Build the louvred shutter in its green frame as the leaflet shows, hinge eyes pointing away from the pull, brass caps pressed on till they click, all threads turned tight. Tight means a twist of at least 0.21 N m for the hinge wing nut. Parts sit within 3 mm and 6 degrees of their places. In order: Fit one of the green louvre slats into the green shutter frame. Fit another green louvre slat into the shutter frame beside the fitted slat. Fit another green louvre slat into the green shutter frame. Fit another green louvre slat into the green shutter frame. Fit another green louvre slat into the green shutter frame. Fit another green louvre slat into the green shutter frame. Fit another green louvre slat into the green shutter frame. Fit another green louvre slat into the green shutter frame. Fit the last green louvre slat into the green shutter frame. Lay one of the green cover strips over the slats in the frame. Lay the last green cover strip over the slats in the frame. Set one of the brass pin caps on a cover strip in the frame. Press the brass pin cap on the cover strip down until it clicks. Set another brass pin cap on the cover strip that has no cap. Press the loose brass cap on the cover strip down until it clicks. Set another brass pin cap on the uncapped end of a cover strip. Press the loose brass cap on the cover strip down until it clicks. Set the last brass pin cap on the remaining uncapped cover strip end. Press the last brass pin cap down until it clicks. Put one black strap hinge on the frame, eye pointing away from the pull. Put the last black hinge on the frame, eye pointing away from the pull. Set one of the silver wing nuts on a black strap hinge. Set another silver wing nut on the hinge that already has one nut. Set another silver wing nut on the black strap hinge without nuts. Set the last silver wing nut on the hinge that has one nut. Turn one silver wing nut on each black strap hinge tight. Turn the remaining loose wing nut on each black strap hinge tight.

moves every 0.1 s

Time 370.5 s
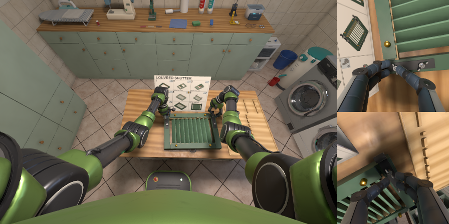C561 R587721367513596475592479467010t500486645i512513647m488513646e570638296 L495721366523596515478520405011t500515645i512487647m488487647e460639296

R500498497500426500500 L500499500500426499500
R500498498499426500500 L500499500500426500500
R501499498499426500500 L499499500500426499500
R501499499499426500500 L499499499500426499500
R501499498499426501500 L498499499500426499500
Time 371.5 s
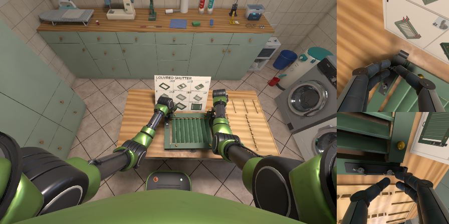C561 R588721368512596526472478594010t500486645i512513647m488513646e561646287 L494721368473596510590521539011t500515645i512487647m488487647e458650277

R500502499499452499500 L500502499501454499500
R499507499499470499500 L499507499501471500500
R499512499500486499500 L499513498
R498511499500506499500 L500512499500506500500
R498507498501524500500 L500507499500524500500
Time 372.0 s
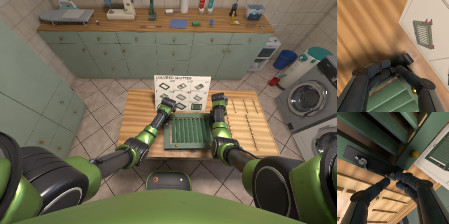C561 R588725368503596528439480576010t500486645i512513647m488513646e560648283 L494725368472596500569520569011t500515645i512487647m488487647e460648279

R498501498501540500500 L500502498500542500500
R498499498500551500500 L500500498500555500500
R498499497500558500500 L501499498500565499500
R498499497499562500500 L501499498500570499500
R498499497500564500500 L501499498500573499500
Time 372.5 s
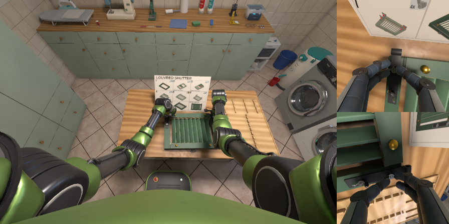C561 R588726368523596518512479597010t500486645i512513647m488513646e562642292 L494725368482596522597521491011t500515646i512487647m488487647e457650278

R498498498500565500500i500501499 L501499498500575499500
R498498498500565500500 L501499497500575499500
R498498498500565501500i500501500 L500499497500575499500
R497499499500565501500 L499499497499574499500t500498499
R497499499500565501500t500500501 L499499497499574500500
